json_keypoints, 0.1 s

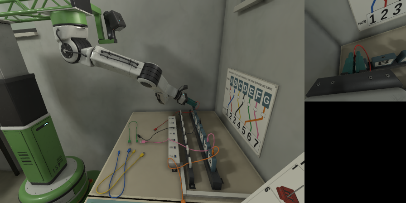R 945 262 123, 86 8 -51, -2 -98 -18, 10. Base. Camera 751 -680 514, -10 93 -36, 99 9 -6
{"arm": {"points": [842.4, 252.7, 184.9, 945.3, 276.9, 126.1, 944.8, 247.3, 120.7]}, "base": [0.0, 0.0, 0.000]}

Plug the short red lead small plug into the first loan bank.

{"arm": {"points": [841.0, 258.1, 178.1, 946.3, 271.4, 121.3, 945.2, 251.7, 118.1]}}
